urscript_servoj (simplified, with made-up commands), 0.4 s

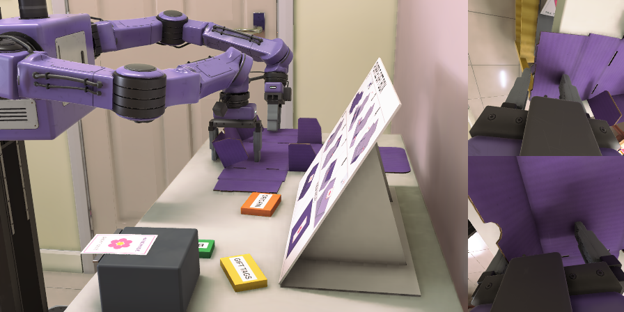R joints 82 18 93 86 -62 -109 21, 499 -4 795, 0 0 -100, 99 -13 -1, 92. L joints 96 47 69 71 -35 -86 34, 589 272 790, -5 -34 -94, -12 -93 34, 50. Torso joints 630. Base. Camera 591 -1302 1198, -7 95 -30, 100 7 -3
right: servoj([1.4297, 0.3063, 1.6206, 1.5059, -1.0826, -1.9095, 0.3747])
right: rq_move(5)
left: servoj([1.6842, 0.8194, 1.2041, 1.2440, -0.6152, -1.4953, 0.5947])
left: rq_move(120)
set_torso([0.630])
set_base([0.000, 0.000, 0.0000])

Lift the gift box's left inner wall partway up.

right: servoj([1.3989, 0.2980, 1.6187, 1.4759, -1.0928, -1.8996, 0.3486])
left: servoj([1.7577, 0.7968, 1.2075, 1.2877, -0.6091, -1.5560, 0.7043])
set_torso([0.629])
set_base([0.000, 0.000, -0.0002])
